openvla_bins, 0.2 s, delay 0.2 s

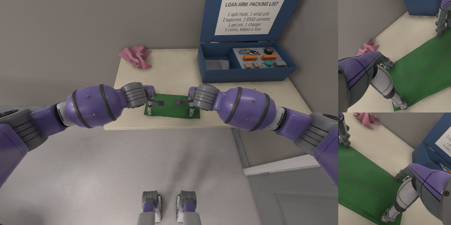R 106 -40 615, 0 50 87, 7 -87 50, 96, tips 16 -12 122, 21 101 125, 5 105 124, -13 101 121. L -85 -46 618, 0 50 87, -7 87 -49, 96, tips 15 11 123, 21 -102 125, 4 -104 125, -13 -102 122. Base. Head 0 60. Camera 1287, 0 -50 -87

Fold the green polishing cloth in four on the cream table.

128 130 127 128 128 128 255 127 134 131 128 128 128 127 121 129 128 128 128 128 130 127 128 128 128 255 127 127 128 128 128 128 128 130 128 128 128 128 128 128 128 128 128
